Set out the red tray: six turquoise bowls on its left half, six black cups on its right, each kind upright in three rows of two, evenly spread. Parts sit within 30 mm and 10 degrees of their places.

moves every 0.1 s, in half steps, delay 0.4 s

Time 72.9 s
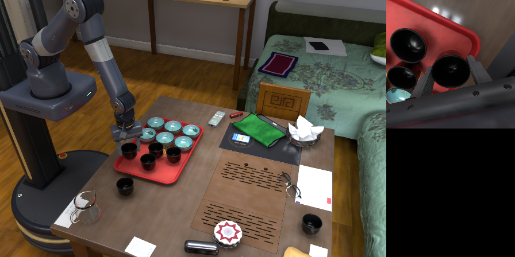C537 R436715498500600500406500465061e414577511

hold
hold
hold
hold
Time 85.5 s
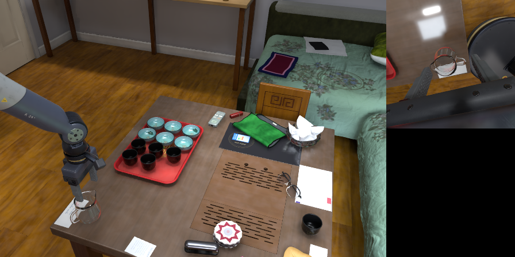C537 R419686423500600500474500403076e379559395

B527434529
B527434529
B529432530
B528433530
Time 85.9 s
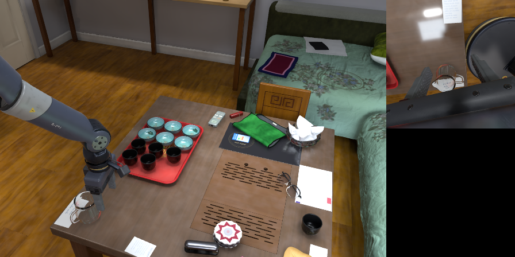C537 R436686415500600500482500402076e398559385

B528433530
B527435529
B526436529
B525439527
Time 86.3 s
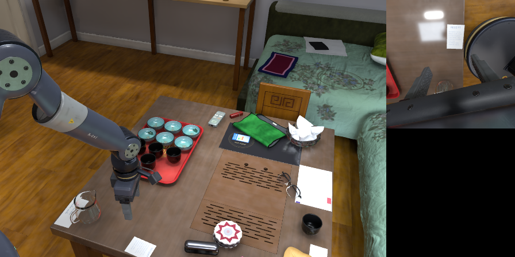C537 R456686407500600500491500400076e421559374

B524442525
B522446524
B521450523
B519454520
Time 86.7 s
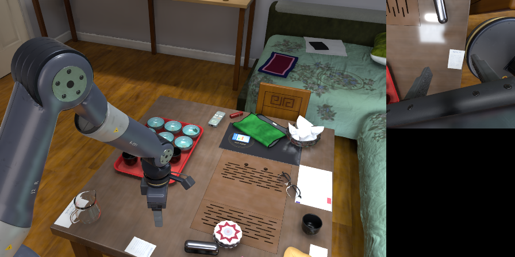C537 R477687402500600500500500400076e445559365

B517459518
B514464516
B512470514
B509476511
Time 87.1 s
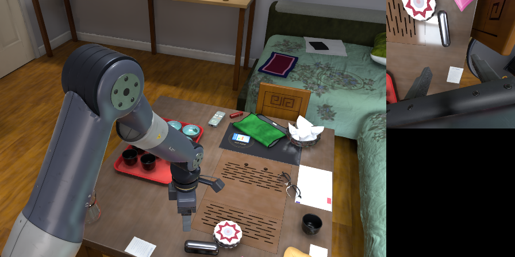C537 R494686398500600500507500400076e465559360

B507482508
B505488505
hold
hold
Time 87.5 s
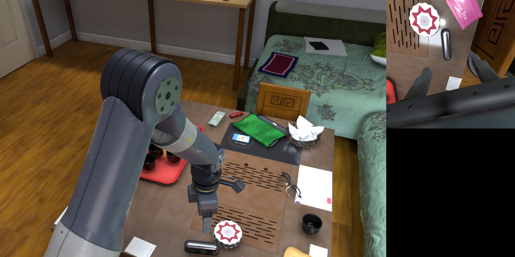C537 R506687397500600500512500401076e479559357

hold
hold
hold
R526512505501500497500
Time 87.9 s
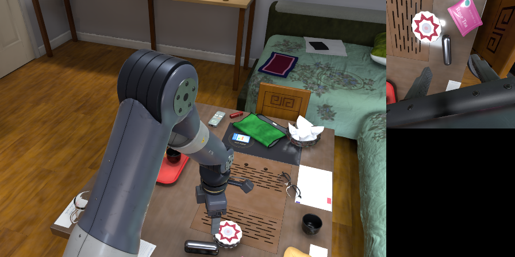C537 R510687397500600500513500401076e483559356

R557526512501500494500
R580536519500498493500
R588538520500498493500
R594540522502498492500
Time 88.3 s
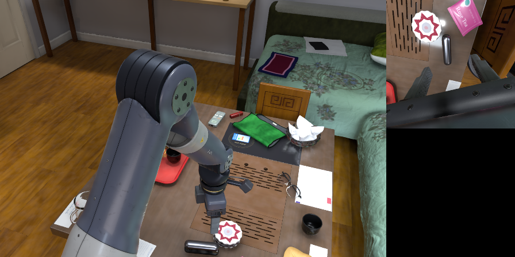C537 R510687397500600500513500401076e483559356

R594538522501498490500
R596536522501498490500
R596532522504500491500
R596530522504500491500
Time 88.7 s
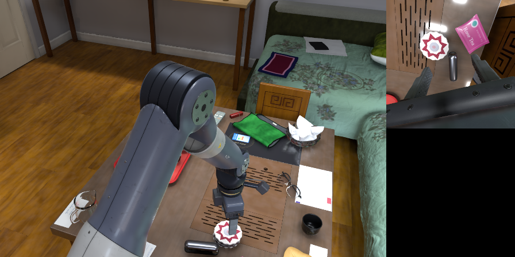C537 R525694401504600500514500401076e492567361

R596528522501498490500
R599526523501498490500
R597524524503498489500
R599520523503498489500
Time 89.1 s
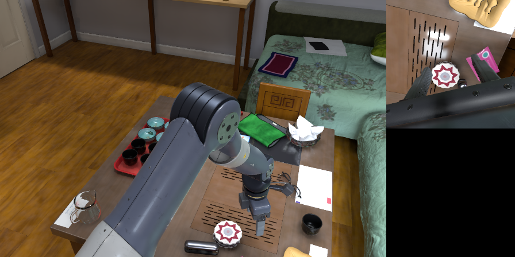C537 R546702406510599502515500401076e503579364

R596516522502498492500
R597512524502500492500
R594510522504500491500
R572504517502498492500
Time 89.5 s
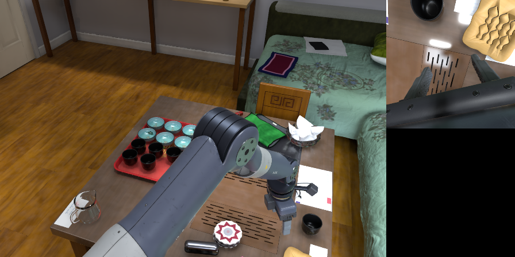C537 R567708412517598503516500401076e512594366

R549500510501500494500
R523498507
R507498503501500497500
R500498500
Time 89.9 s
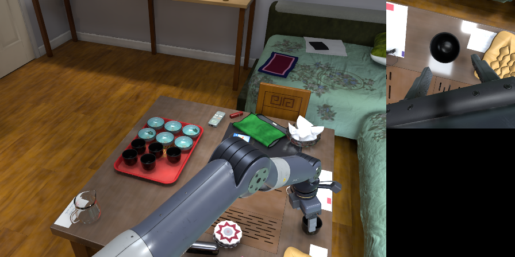C537 R588711417523597504517500401076e520611367

hold
R499502498
R502522499
R503544501
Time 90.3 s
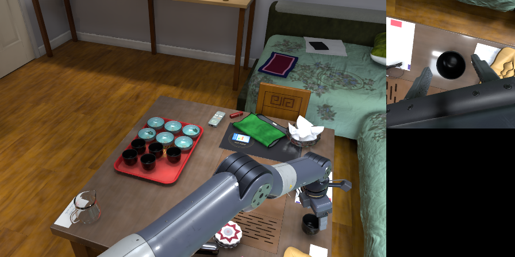C537 R595711418525597504517500402076e522619367

R503550501
R500542500500500500479
R499526498
hold
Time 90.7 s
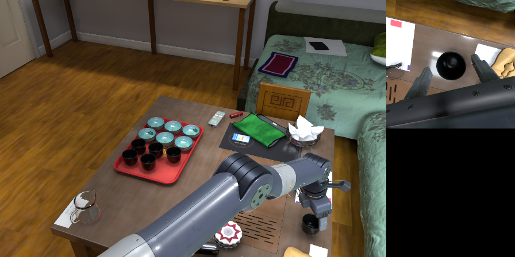C537 R595713419526597504518500402076e522621367

hold
hold
hold
R499498498500500500493
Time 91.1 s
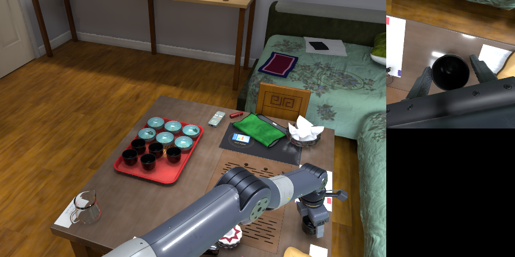C537 R596723419525597504517499402067e522630367

R499498498500500500504
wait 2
R497466499
R494434501502498499500
R473418514502494499500
R447430528500494500500
R425454542498494501500
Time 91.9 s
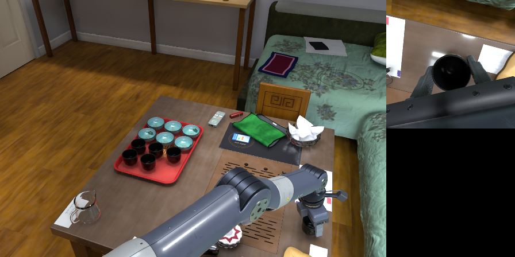C537 R596723419525597504517500402060e522630367

R412480548498492501500
R404494550500492500500
R404496550500492500500
R407498551501492502500
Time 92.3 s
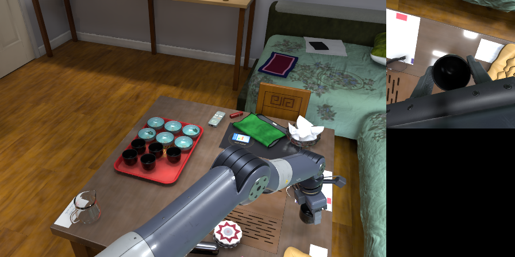C537 R590708422526596506520500402060e519613368

R407498551501494502500
R404498550500494500500
R406498549500492500500
R409498550500492500500
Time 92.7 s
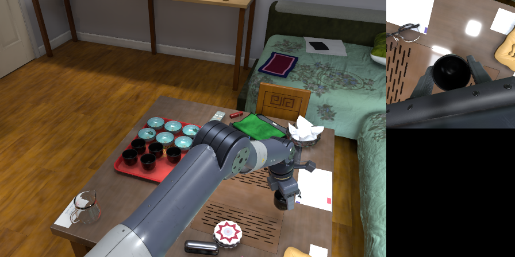C537 R570706433525596506526500403060e509604375

R409498550500492500500
R407498551501492502500
R406498549501494502500
R406498549500494500500
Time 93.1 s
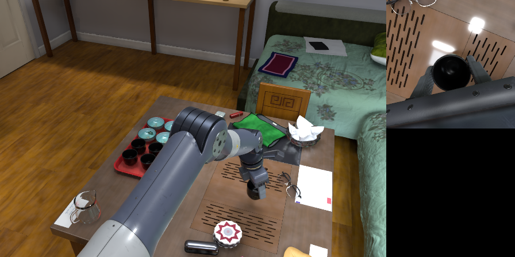C537 R549706444525597508531500405060e498600381

R407498551500492500500
R407498551500492500500
R406498549500492500500
R407498551501492502500
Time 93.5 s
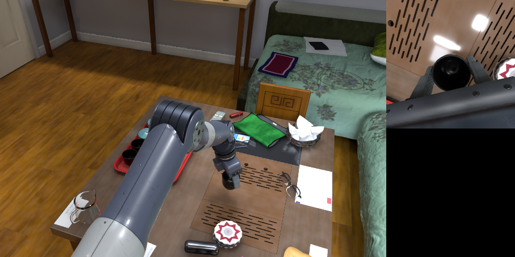C537 R529706455524597509536500407060e487599387

R409498550501492502500
R409498550502494499500
R409498550502494499500
R410502549501492502500
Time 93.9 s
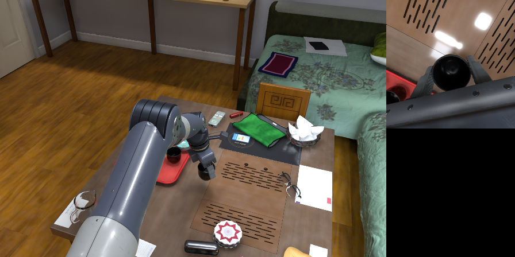C537 R508706466524597510541499409060e476602392

R415508546501492502500
R439518531500494500500
R466526517
R487518506
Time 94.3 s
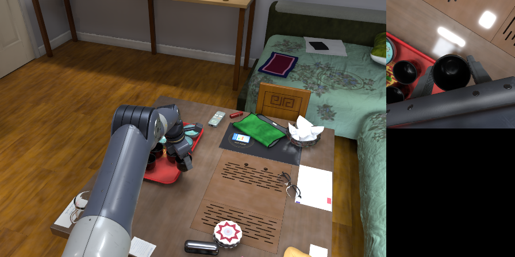C537 R488706477523597512546500411060e464609397

hold
hold
hold
hold
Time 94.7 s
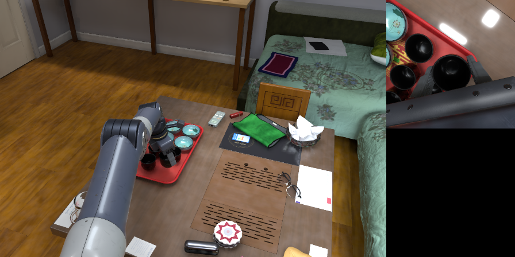C537 R474710485523597512550499413060e457620400

hold
hold
R502496499
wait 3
R502520499
R502540499
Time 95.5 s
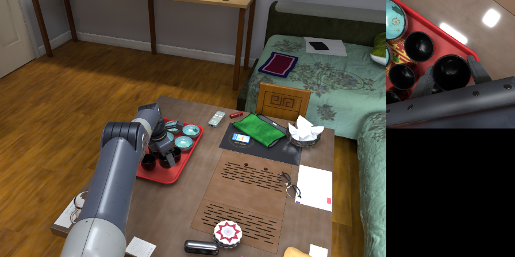C537 R474711485522597512550500413060e457621400

R502548499
R500538500
R501526497
R501514497502498499515
hold
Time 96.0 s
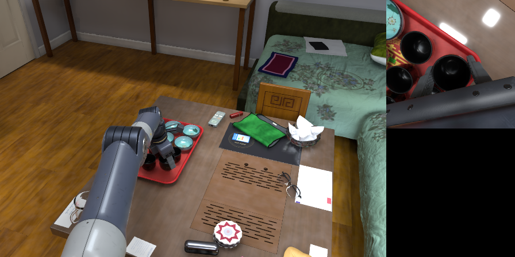C537 R474716485522597512550499413060e457626400

R499500498
hold
hold
hold
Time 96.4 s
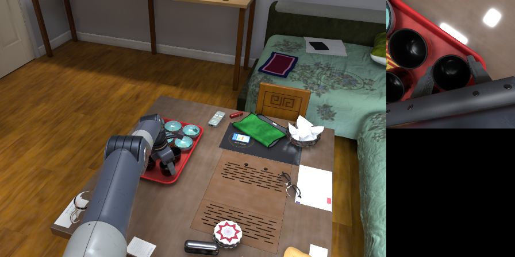C537 R474722485523597513550500413060e457632400

R501468497
R501434497
R499410491
R498406478498500501534
